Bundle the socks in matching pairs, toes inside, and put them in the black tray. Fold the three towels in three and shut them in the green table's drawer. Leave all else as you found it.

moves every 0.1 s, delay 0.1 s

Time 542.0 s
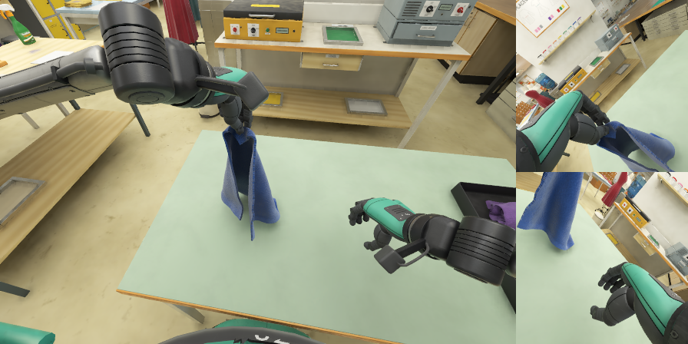C549 R557615301498600508477492597040t515519624i521574626m504575626r488575622l472577609e626549219 L493562330511597522457525413001t512464625i521449626m504448626r488453622l472451609e393541288 E509546

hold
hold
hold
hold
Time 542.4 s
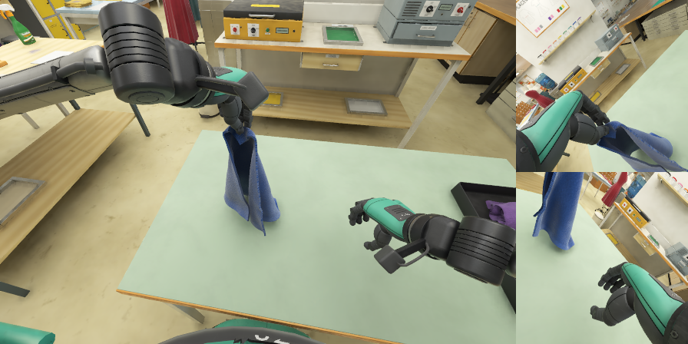C549 R557615301498600508477492597040t515519624i521574626m504575626r488575622l472577609e626549219 L493562330511597522457525413001t512464625i521449626m504448626r488453622l472451609e393541288 E509546

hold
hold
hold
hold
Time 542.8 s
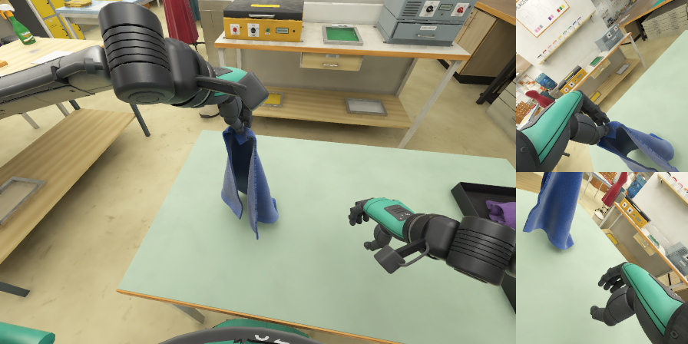C549 R557615301498600508477492597040t515519624i521574626m504575626r488575622l472577609e626549219 L493562330511597522457525413001t512464625i521449626m504448626r488453622l472451609e393541288 E509546

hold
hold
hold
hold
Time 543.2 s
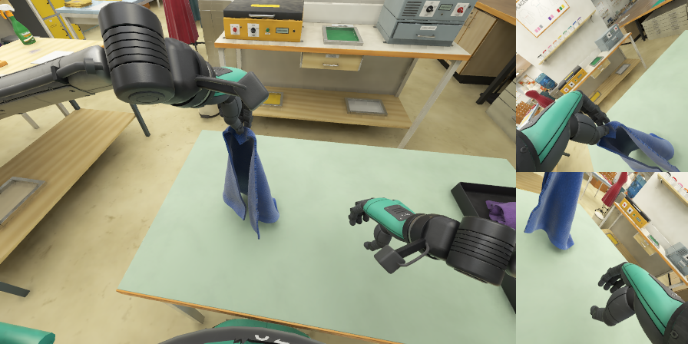C549 R557615301498600508477492597040t515519624i521574626m504575626r488575622l472577609e626549219 L493562330511597522457525413001t512464625i521449626m504448626r488453622l472451609e393541288 E509546

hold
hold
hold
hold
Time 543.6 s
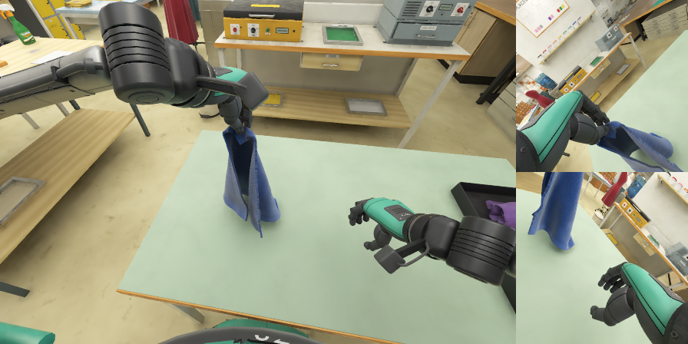C549 R557615301498600508477492597040t515519624i521574626m504575626r488575622l472577609e626549219 L493562330511597522457525413001t512464625i521449626m504448626r488453622l472451609e393541288 E509546

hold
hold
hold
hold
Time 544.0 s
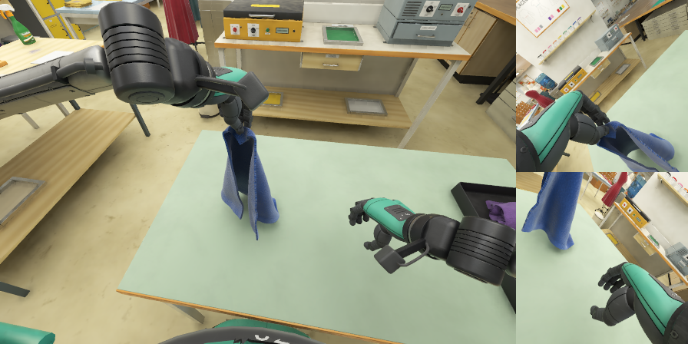C549 R557615301498600508477492597040t515519624i521574626m504575626r488575622l472577609e626549219 L493562330511597522457525413001t512464625i521449626m504448626r488453622l472451609e393541288 E509546

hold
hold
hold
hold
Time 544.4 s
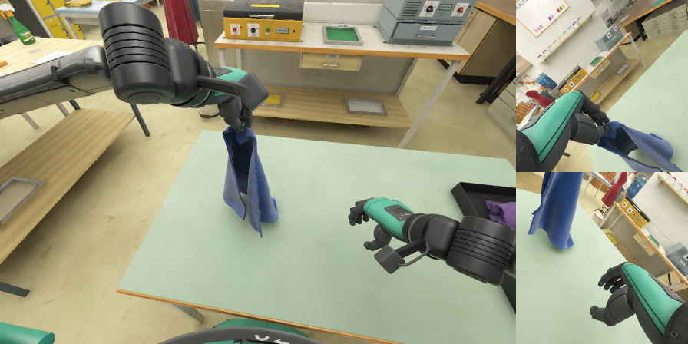C549 R557615301498600508477492597040t515519624i521574626m504575626r488575622l472577609e626549219 L493562330511597522457525413001t512464625i521449626m504448626r488453622l472451609e393541288 E509546

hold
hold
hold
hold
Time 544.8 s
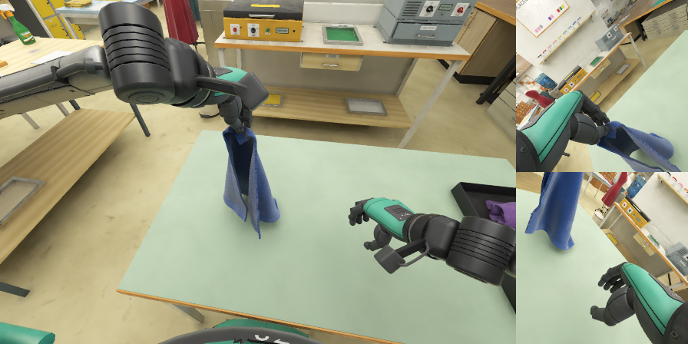C549 R557615301498600508477492597040t515519624i521574626m504575626r488575622l472577609e626549219 L493562330511597522457525413001t512464625i521449626m504448626r488453622l472451609e393541288 E509546

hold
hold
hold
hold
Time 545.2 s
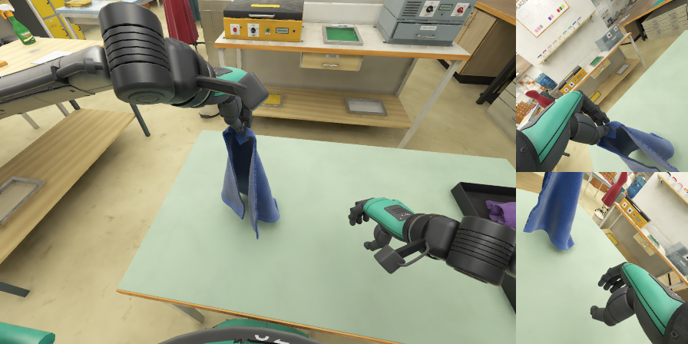C549 R557615301498600508477492597040t515519624i521574626m504575626r488575622l472577609e626549219 L493562330511597522457525413001t512464625i521449626m504448626r488453622l472451609e393541288 E509546

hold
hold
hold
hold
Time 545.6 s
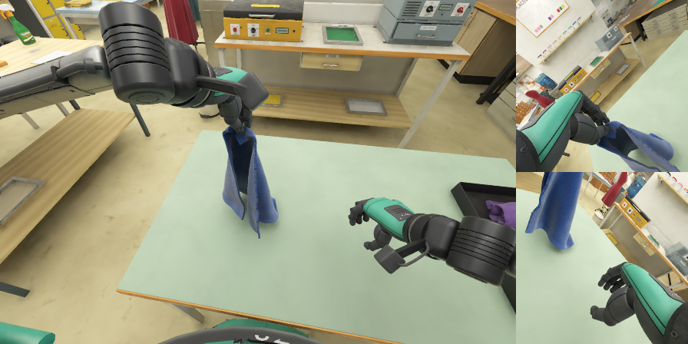C549 R557615301498600508477492597040t515519624i521574626m504575626r488575622l472577609e626549219 L493562330511597522457525413001t512464625i521449626m504448626r488453622l472451609e393541288 E509546

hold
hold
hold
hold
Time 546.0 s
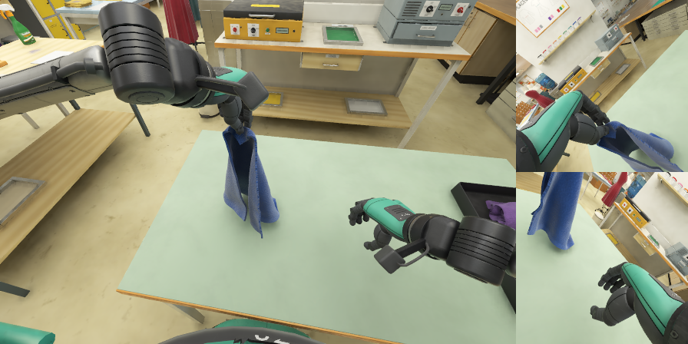C549 R557615301498600508477492597040t515519624i521574626m504575626r488575622l472577609e626549219 L493562330511597522457525413001t512464625i521449626m504448626r488453622l472451609e393541288 E509546

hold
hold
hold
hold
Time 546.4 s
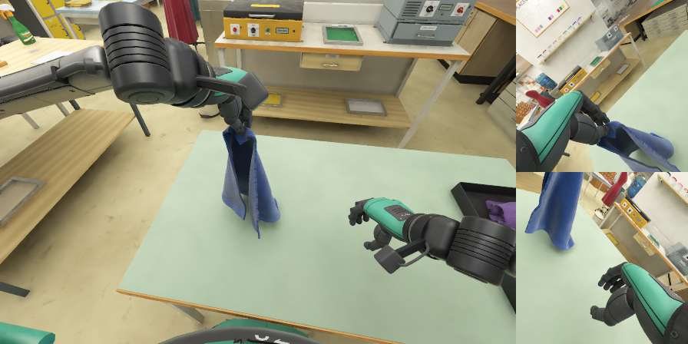C549 R557615301498600508477492597040t515519624i521574626m504575626r488575622l472577609e626549219 L493562330511597522457525413001t512464625i521449626m504448626r488453622l472451609e393541288 E509546

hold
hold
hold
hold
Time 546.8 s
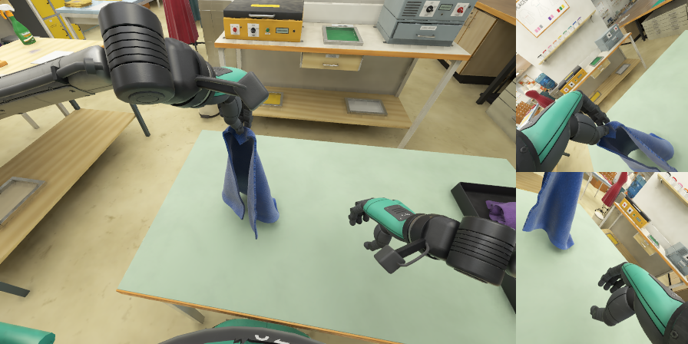C549 R557615301498600508477492597040t515519624i521574626m504575626r488575622l472577609e626549219 L493562330511597522457525413001t512464625i521449626m504448626r488453622l472451609e393541288 E509546

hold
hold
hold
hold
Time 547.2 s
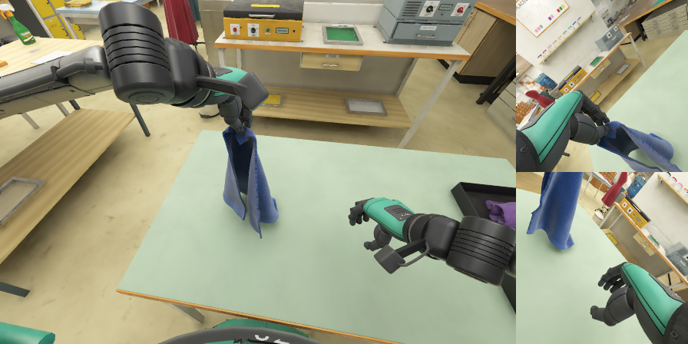C549 R557615301498600508477492597040t515519624i521574626m504575626r488575622l472577609e626549219 L493562330511597522457525413001t512464625i521449626m504448626r488453622l472451609e393541288 E509546

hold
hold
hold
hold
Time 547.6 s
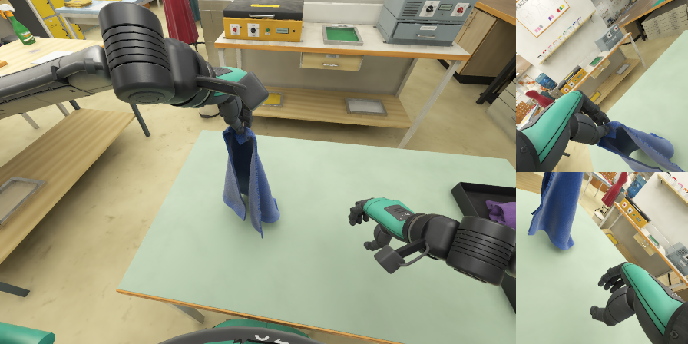C549 R557615301498600508477492597040t515519624i521574626m504575626r488575622l472577609e626549219 L493562330511597522457525413001t512464625i521449626m504448626r488453622l472451609e393541288 E509546

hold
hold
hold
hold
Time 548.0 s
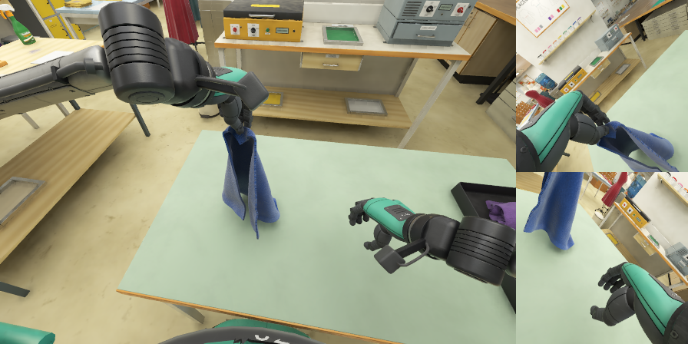C549 R557615301498600508477492597040t515519624i521574626m504575626r488575622l472577609e626549219 L493562330511597522457525413001t512464625i521449626m504448626r488453622l472451609e393541288 E509546

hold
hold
R497499502500501502500 L499499501500498500500
R494498504500502505500 L499499502500496500500
R490497506499504507500 L499499503500494500500
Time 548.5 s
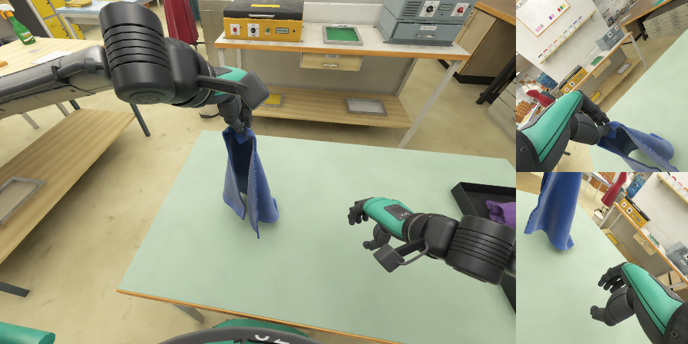C549 R555614302495600508478491597040t515519624i521574626m504575626r488575622l472577609e626550219 L493562330510597523459525412001t512464625i521449626m504448626r488453622l472451609e394541289 E509546

R488497508499505508500 L499499504500493500500
R487497509500505510500 L498498505500492500500
R486496510500506511500 L497498505500491500500
R485496510499506511500 L498498505500491500500
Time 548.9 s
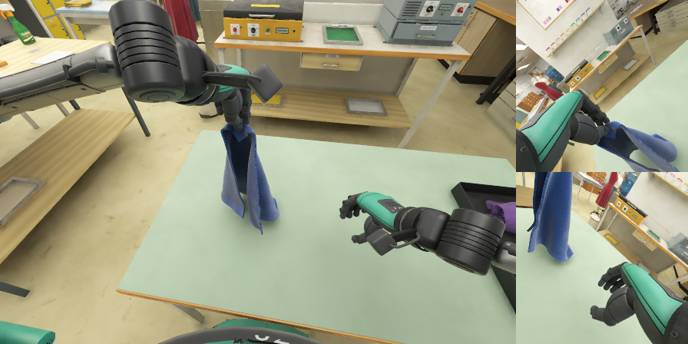C549 R550613306482598508487490599040t515519624i521574626m504575626r488575622l472577609e625554221 L492561332508597524469525408001t512464625i521449626m504448627r488453622l472451609e396541291 E509546

R485496510499507511500 L498499505500491500500
R485496509500507511500 L498499505500491500500
R485496509500506511500 L498499505500491501500
R485496510500506511500 L498498506500491501500
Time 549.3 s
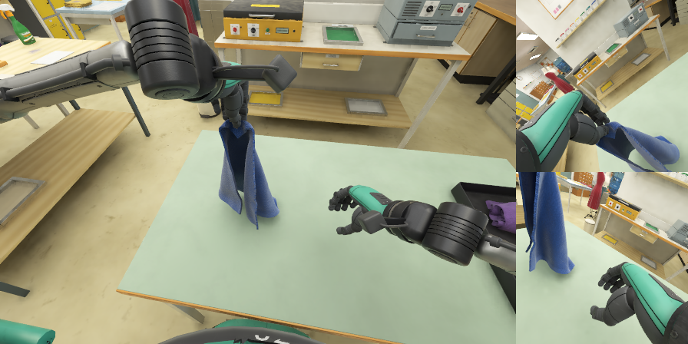C549 R543611310468594509498489599040t515519624i521574626m504575626r488575622l472577609e623560224 L491561334505597524482525405001t511464625i521449626m504447627r488453622l472451609e400541294 E509546

R485496510499506512500 L498498505500491500500
R485496510499507512500 L498498505500490500500
R485496509500507511500 L498498505500491500500
R485496509500506511500 L498498506500491500500
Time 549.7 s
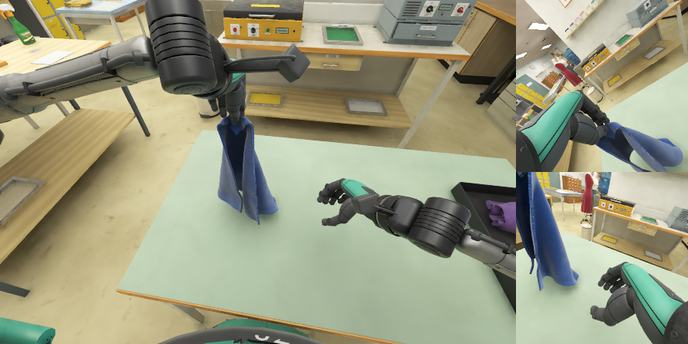C549 R536610314453588512509491599040t515519624i521575626m504575626r488575622l472577609e620567226 L490560337502597525494525403001t511464624i521449626m504447627r488453622l472451609e404540297 E509546

R485496509500506511500 L497498506500491500500
R485496510499506511500 L497498505500491501500
R484497509499506511500e490515506 L498498505500491501500
R484497509500507511500e490515505 L498499505500490500500
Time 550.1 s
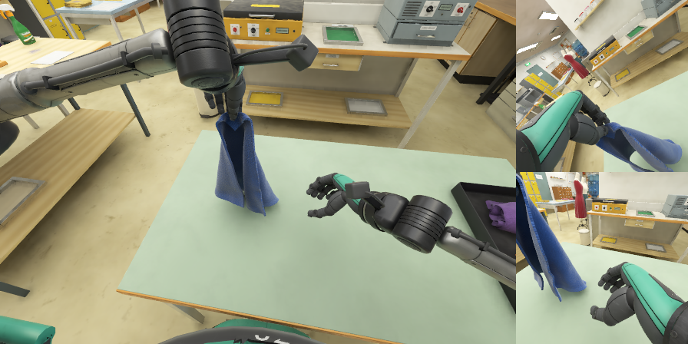C549 R529608318441579516518494598040t515519624i521575626m504575626r488575622l472577609e616573228 L489560339498597524507525403000t510464624i521449626m504447627r488453622l472451609e408540300 E509546

R485497509500507511500e488517503 L498499505500491500500e509495505
R486497509499506510500 L498498505500492500500e506492504
R487497508500505509500 L498497504501493500500e505491503
R489498506500504508500 L498499504500493500500e505492503
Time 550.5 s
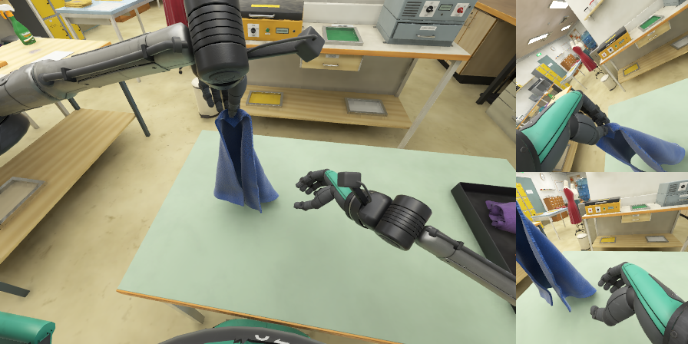C549 R523607322432570521527498596040t515519624i521575626m504575626r488575622l472577609e611580230 L488560341495597524519525405000t510464624i521449626m504447627r488453622l472451609e411538301 E509546

R492498504500503506500 L499499503500495500500e506494503
R496499503500502504500 L500499502500497500500e504497502
R499499501 L500499500e500496500
Le501499500
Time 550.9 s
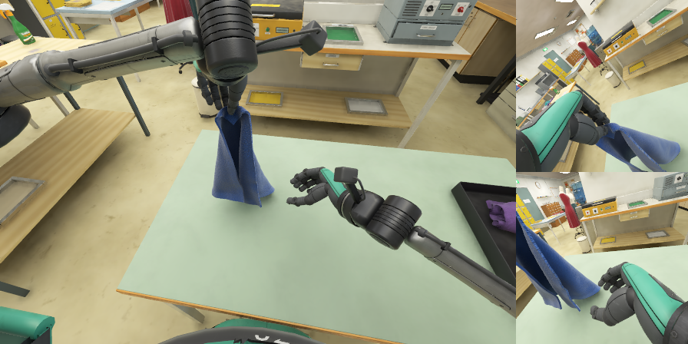C549 R521606324428566523530500595040t515519624i521575626m504575626r488575622l472577609e609583230 L487559342494597524523525406000t510463624i521450626m504447627r488453622l472451609e412536302 E509546

hold
hold
hold
hold
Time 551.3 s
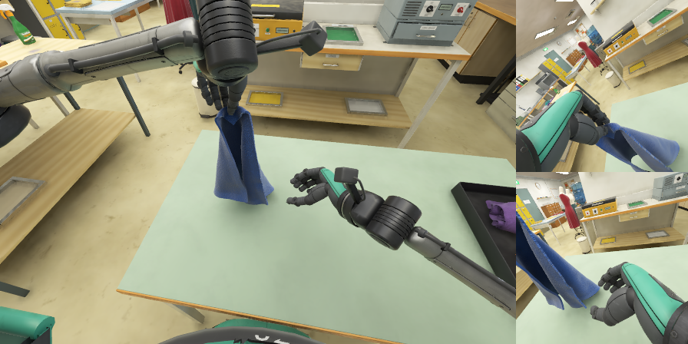C549 R521606324428566523530500595040t515519624i521575626m504575626r488575622l472577609e609583230 L487559342494597524523525406000t510463624i521450626m504447627r488453622l472451609e412536302 E509546

hold
hold
hold
hold
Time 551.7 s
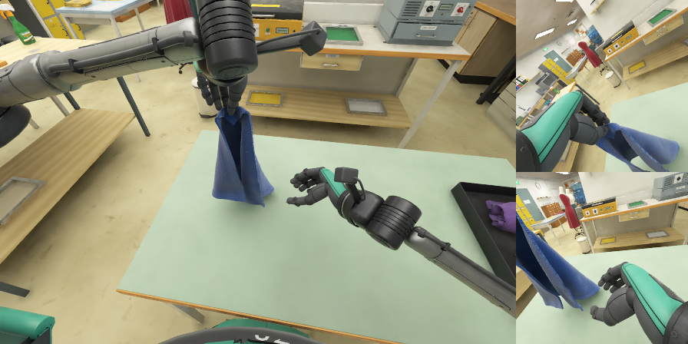C549 R521606324428566523530500595040t515519624i521575626m504575626r488575622l472577609e609583230 L487559342494597524523525406000t510463624i521450626m504447627r488453622l472451609e412536302 E509546

hold
hold
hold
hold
